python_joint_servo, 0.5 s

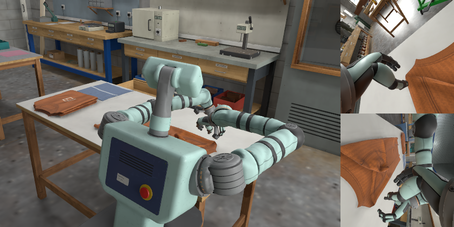R joints 103 45 -78 107 72 -43 9, 536 83 955, 58 15 -80, -8 99 13, 30, tips 13 18 105, 18 61 105, 3 61 105. L joints 90 35 -56 47 125 -88 -26, 672 105 872, -2 10 -100, -21 97 10, 40, tips 13 -13 105, 17 -65 105, 3 -65 105. Torso joints 161. Base. Camera -557 -521 1575, 73 55 -40, 61 -79 3
right.servo_j([1.799, 0.777, -1.360, 1.872, 1.254, -0.749, 0.160])
right.gripper.move(0.030)
right.move_thumb(0.013, 0.018, 0.105)
right.move_index(0.018, 0.061, 0.105)
right.move_middle(0.003, 0.061, 0.105)
left.servo_j([1.572, 0.608, -0.974, 0.816, 2.179, -1.544, -0.450])
left.gripper.move(0.040)
left.move_thumb(0.013, -0.013, 0.105)
left.move_index(0.017, -0.065, 0.105)
left.move_middle(0.003, -0.065, 0.105)
torso.move(0.161)
base.move(0.000, 0.000, 0.000)

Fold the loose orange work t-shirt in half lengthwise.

right.servo_j([1.753, 0.705, -1.282, 1.886, 1.666, -0.945, 0.475])
left.servo_j([1.572, 0.605, -0.973, 0.810, 2.180, -1.544, -0.453])
left.move_thumb(0.013, -0.012, 0.105)
left.move_middle(0.003, -0.066, 0.105)
